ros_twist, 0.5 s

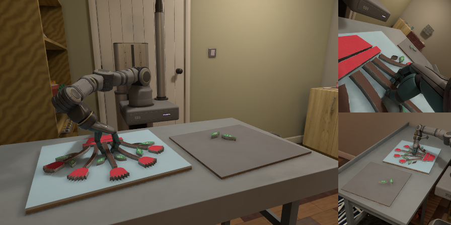R 496 -213 29, -3 -1 -100, -7 100 0, 18, tips 13 25 104, 18 55 106, 4 55 105. Base. Camera 1211 -233 329, -92 32 -24, 33 94 -2

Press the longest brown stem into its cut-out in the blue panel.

twist: {linear: {x: 0.011, y: -0.007, z: 0.034}, angular: {x: -0.16, y: -0.03, z: 0.00}}
gripper: {position: 0.018}
thumb: {thumb_x: 0.000, thumb_y: 0.000, thumb_z: 0.000}
index: {index_x: 0.000, index_y: 0.000, index_z: 0.000}
middle: {middle_x: 0.000, middle_y: 0.000, middle_z: 0.000}
cmd_vel: {linear: {x: 0.000, y: 0.000}, angular: {z: 0.000}}
